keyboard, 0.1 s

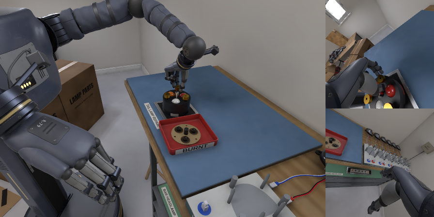R -132 289 195, 0 100 0, 98 0 -18, 96, tips 15 -12 123, 21 106 124, 4 106 125, -13 107 122, -28 104 102. L 68 392 690, 0 100 0, 43 0 -90, 27, tips 15 -26 125, 24 -68 125, 6 -68 125, -10 -40 66, -21 -39 59. Base. Camera 497, 1 59 81, 100 -1 0

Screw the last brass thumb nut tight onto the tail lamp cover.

L> x3 thumb -1 -3 0 index 0 2 0 middle 0 3 0
